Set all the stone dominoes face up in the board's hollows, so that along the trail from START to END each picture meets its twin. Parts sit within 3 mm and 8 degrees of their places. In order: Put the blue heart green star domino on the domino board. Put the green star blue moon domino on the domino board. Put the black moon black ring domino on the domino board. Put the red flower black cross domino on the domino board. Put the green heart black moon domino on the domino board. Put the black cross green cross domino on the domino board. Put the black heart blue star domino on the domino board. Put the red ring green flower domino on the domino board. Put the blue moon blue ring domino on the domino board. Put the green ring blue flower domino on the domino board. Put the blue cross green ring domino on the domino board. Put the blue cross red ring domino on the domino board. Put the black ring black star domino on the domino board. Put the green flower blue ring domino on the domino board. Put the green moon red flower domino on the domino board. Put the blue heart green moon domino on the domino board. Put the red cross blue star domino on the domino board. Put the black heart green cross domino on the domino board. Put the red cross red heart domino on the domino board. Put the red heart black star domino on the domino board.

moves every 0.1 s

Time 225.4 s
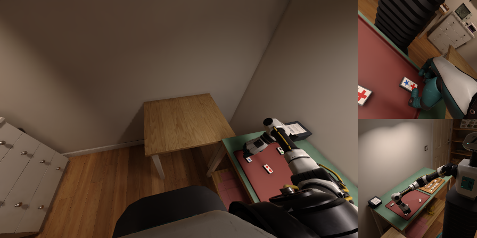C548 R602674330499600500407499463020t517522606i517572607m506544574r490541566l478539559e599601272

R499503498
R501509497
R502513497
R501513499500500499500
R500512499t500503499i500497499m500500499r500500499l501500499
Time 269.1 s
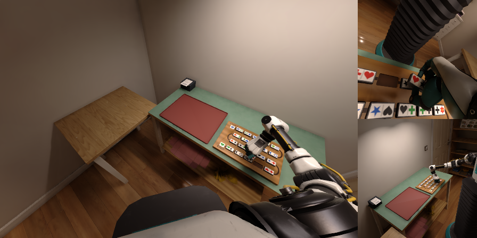C548 R604670327499600501420500439013t517527607i517566608m506545563r490543556l478542551e600600271

R529501474499475499500
R520500482499483499500
R510499491499491499500
hold
hold
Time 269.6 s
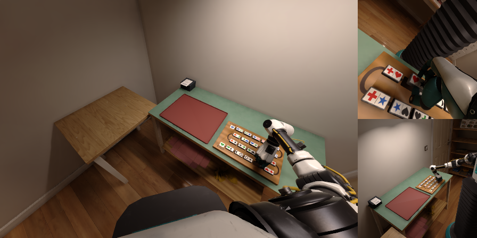C548 R613671319500600500440500420013t517527607i517566608m506545563r490543556l478542551e601599270

hold
R499507497499500499500
R499514496
R499517497
R499513499
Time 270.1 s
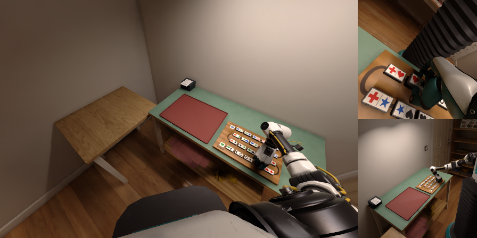C548 R614675318500600499440499420013t517527607i517566608m506545563r490543556l478542551e598603271

R499509499
R499505500
R499504500
R498504499
hold
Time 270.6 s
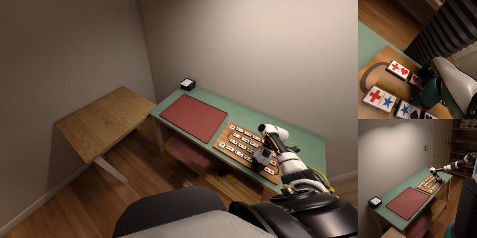C548 R614680318500600499440499420013t517527607i517565608m506545563r490543556l478542551e595605273

hold
Rt500504498i501495498
R499499499t500501499i500498499
R499498499t500499500i500501500
R499496499t500496500i500503500
R499492500t500496501
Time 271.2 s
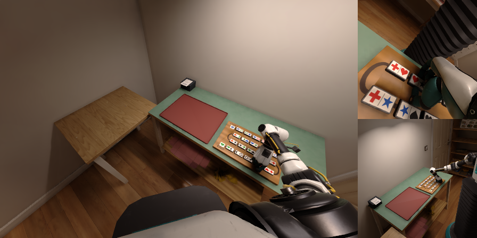C548 R614680318501600499440500420015t517525607i517567608m506545563r490543556l478542551e595605273

R499485500t500499500i500501500
R499473499t499498500i499503500m500500502r500499502l500499501
R500461499m500499506r500497503
R500451499m500498507r500499506l500499504
R499445499i500501500m500499507r500499504l501499503
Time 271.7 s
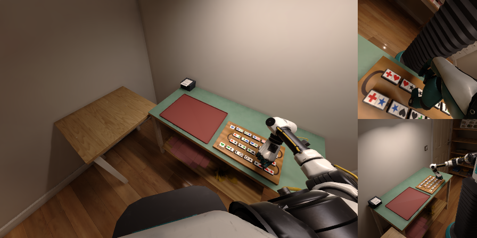C548 R614663318501600499440500420020t517522607i517571608m506543570r490540560l478540553e605595268

R499445499m500500505l501499506
R499449499r500501504
R498461499r500501504l500500503
R498473500m500500501l500500502
R498486500r500500502
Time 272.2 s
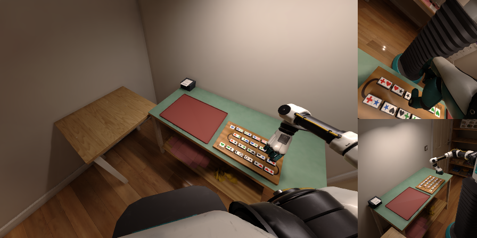C548 R614644318501600499440500420020t517522607i517571608m506543574r490541565l478539559e616568268

Rr500499501
hold
hold
hold
hold
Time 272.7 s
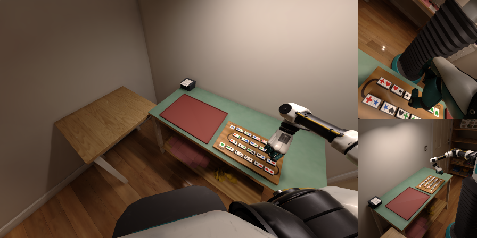C548 R613643318501600499440500420020t517522607i517571608m506543574r490540566l479539559e616567268

hold
hold
hold
hold
hold
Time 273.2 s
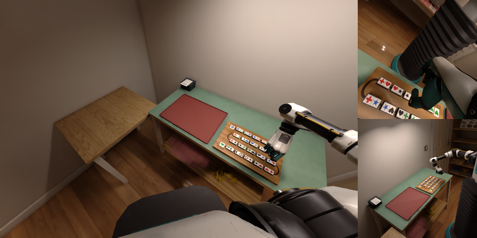C548 R613643318501600499440500420020t517522607i517571608m506543574r490540566l479539559e616567268

done
